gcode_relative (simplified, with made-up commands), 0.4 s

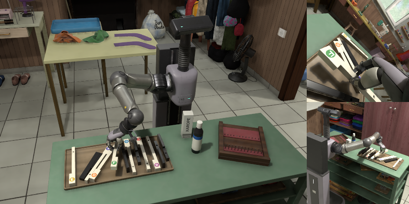R 459 -456 84, 0 0 -100, -27 -96 0, 9, tips 12 28 104, 20 50 105, 5 50 105, -9 34 49. Base. Camera 1377 -507 945, -81 20 -55, 23 97 2

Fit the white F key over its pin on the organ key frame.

G91 G1 X-0.2 Y0.2 Z0.3 A0.0 B0.0 C0.0 S0.0
M100 (ring) 0.0 0.9 -1.3
